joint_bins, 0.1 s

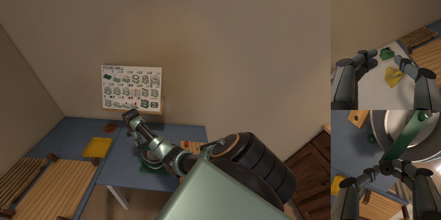R joints 27 9 77 8 -104 -165, 556 -301 217, 0 0 -100, -96 30 0, 21, tips 0 -18 145, 12 19 146, -12 19 146. L joints -17 11 128 -31 -52 108, 508 367 364, 84 43 -34, 29 -87 -39, 32, tips 0 25 145, 12 -24 147, -12 -24 147. Torso joints 925. Base. Head -48 40. Camera 110 -64 896, 51 -57 -64, -75 -66 0

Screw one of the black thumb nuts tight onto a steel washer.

128 128 128 128 128 128 12 128 128 128 128 128 128 128 128 128 128 128 128 128 128 128 66 128 128 128 128 128 128 128 128 128 128 128 128 128 128 128
